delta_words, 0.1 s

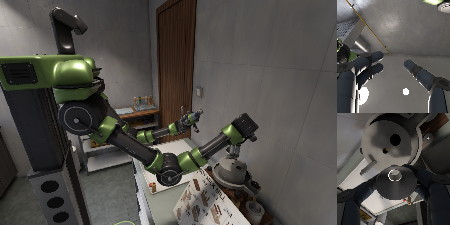R 306 470 658, 1 98 20, -24 19 -95, 24, tips 0 -20 144, 12 20 145, -12 21 146. L 111 289 712, -13 -50 -86, 88 -46 13, 34, tips 0 26 145, 12 -25 147, -12 -25 147. Base. Camera 805, 0 36 93, 100 1 0

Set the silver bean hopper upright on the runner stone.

R right 43 down 35 away 1 tipnear 12 tipleft 1 close 15t500510497i500491497m500489497 L left 28 up 64 away 8 tipaway 1 ccw 1 tipright 9t500500500i500500500m500500500 B500500500
